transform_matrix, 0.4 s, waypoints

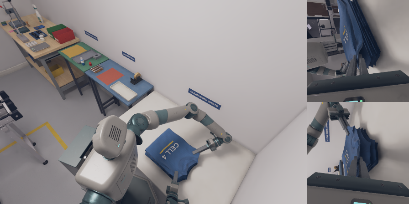R 360 194 85, -8 92 -39, 5 -39 -92, 8. L 451 391 85, -72 -55 -43, 34 27 -90, 9. Base. Camera 351 -243 1276, -23 63 -74, 94 34 0
right matrix: 0.996 0.047 -0.082 0.360 0.094 -0.392 0.915 0.194 0.011 -0.919 -0.395 0.085; gripper: 0.008
left matrix: -0.613 0.335 -0.716 0.451 0.790 0.269 -0.550 0.391 0.008 -0.903 -0.430 0.085; gripper: 0.009
base: 0.000 0.000 0.000

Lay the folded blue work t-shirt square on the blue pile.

right matrix: 0.996 0.041 -0.083 0.360 0.092 -0.389 0.917 0.194 0.005 -0.920 -0.391 0.083; gripper: 0.006
left matrix: -0.614 0.329 -0.717 0.451 0.789 0.269 -0.553 0.391 0.011 -0.905 -0.425 0.083; gripper: 0.006
